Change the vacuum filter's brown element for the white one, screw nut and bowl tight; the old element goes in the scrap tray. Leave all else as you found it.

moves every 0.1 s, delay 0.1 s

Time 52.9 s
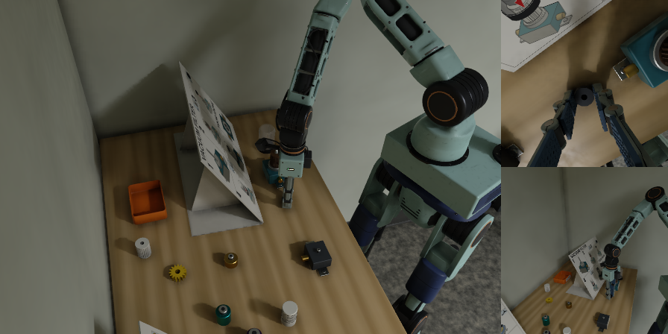C545 R525747470500600500513500599032e559615521

hold
hold
hold
R500499500
R500493500
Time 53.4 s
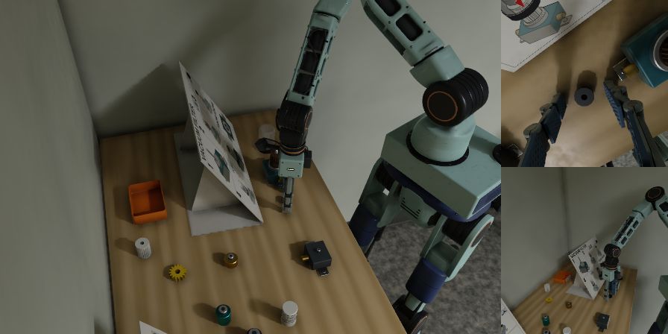C545 R525747470500600500513500599060e559615521

R499485500500501500500
R496476501502505501500
R492470501504510501500e511480490
R488471501505514502500e508480487
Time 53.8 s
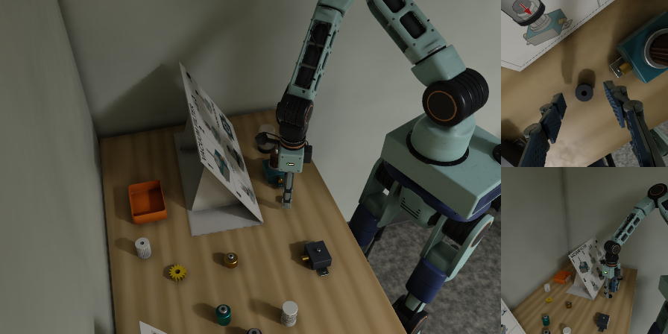C545 R525741470499600501516499599060e562610519

R486476503506516503500e504482483
R487480504506516504500e502483482
R487482505506517505500e503484482
R489483509506517506500
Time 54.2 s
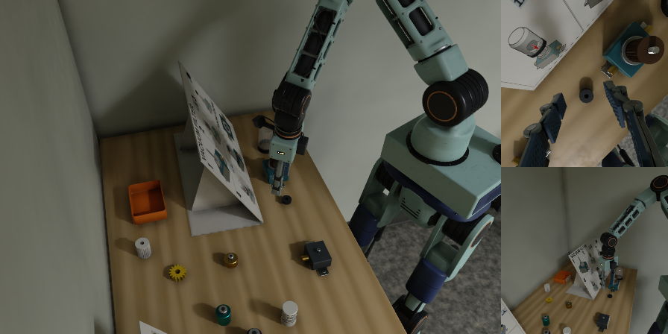C545 R519730471496599510538492592060e565602513

R491485511507516506500
R493487514507515507500
R495489517506515508500
R498490522505515510500
